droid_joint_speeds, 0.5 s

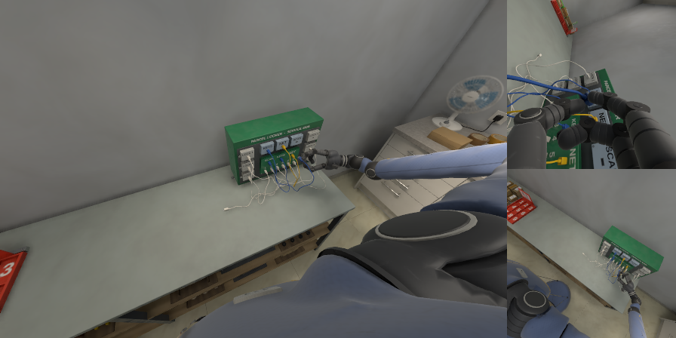R joints 30 87 -79 95 36 51 97, 624 -554 299, 55 83 -6, 33 -16 93, 0, tips 0 -22 168, 15 3 171, -15 -25 119. Torso joints 931. Base. Head -24 47. Camera 126 -43 926, 62 -27 -73, -40 -92 -1

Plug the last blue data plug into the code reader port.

[0.06, -0.20, -0.04, -0.42, 0.35, -0.07, 0.82, 1.00, 0.000, 0.000, 0.000, 0.000, 0.000, 0.000, 0.000, 0.000, 0.000, 0.001, 0.000, 0.000, 0.000, 0.00, 0.00]
